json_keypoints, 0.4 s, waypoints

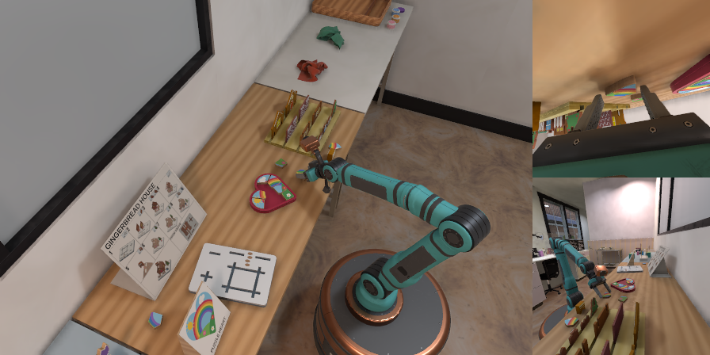R 432 -346 21, 55 -50 -67, 67 74 0, 65. Base. Camera 454 975 1453, 7 -66 -75, -99 -12 1
{"arm": {"points": [366.7, -286.3, 102.1, 403.9, -377.3, 21.3, 461.0, -314.7, 21.6]}, "base": [0.0, 0.0, 0.000]}

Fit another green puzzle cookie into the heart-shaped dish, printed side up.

{"arm": {"points": [366.6, -286.4, 103.0, 407.6, -373.3, 22.3, 457.2, -318.9, 22.5]}}
